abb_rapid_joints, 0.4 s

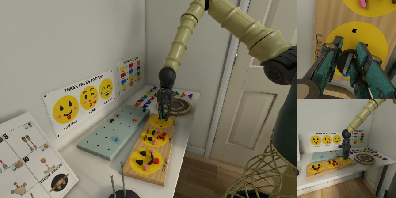R joints 148 45 3 128 -76 -40 -12, 547 -385 78, 1 0 -100, 85 -52 1, 23. Torso joints 569. Base. Camera 751 276 510, -15 -89 -43, -99 17 0
MoveAbsJ [147.7,45.1,3.2,127.8,-76.0,-40.2,-12.1], vmax, fine, tool0;
g_MoveTo 23.1;
Set_torso [568.6];
Set_base [0.0,0.0,0.0];

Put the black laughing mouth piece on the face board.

MoveAbsJ [145.9,45.0,2.9,128.8,-78.6,-38.5,-15.1], vmax, fine, tool0;
g_MoveTo 14.8;
